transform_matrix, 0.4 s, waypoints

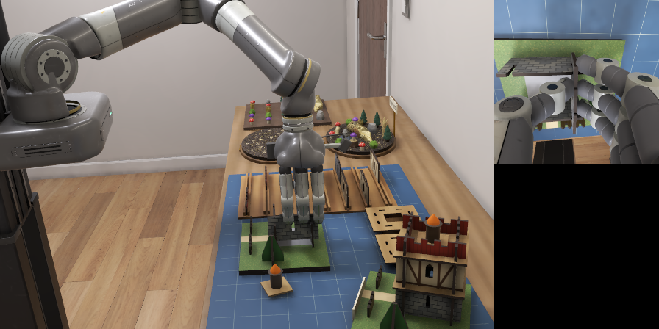R 554 -160 95, -1 -12 -99, -17 -98 12, 0, tips 0 -13 175, 30 8 178, 0 8 177, -30 9 177. Base. Camera 357 -1173 624, 8 92 -37, 99 -12 -8
matrix: 0.986 -0.168 -0.013 0.554 -0.169 -0.978 -0.123 -0.160 0.008 0.123 -0.992 0.095; gripper: 0.000; thumb: 0.000 -0.013 0.175; index: 0.030 0.008 0.178; middle: 0.000 0.008 0.177; ring: -0.030 0.009 0.177
base: 0.000 0.000 0.000

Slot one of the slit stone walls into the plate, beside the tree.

matrix: 0.986 -0.169 -0.007 0.555 -0.169 -0.983 -0.071 -0.161 0.005 0.071 -0.997 0.079; thumb: 0.000 0.006 0.166; index: 0.030 -0.003 0.173; middle: 0.000 -0.003 0.172; ring: -0.030 0.000 0.174
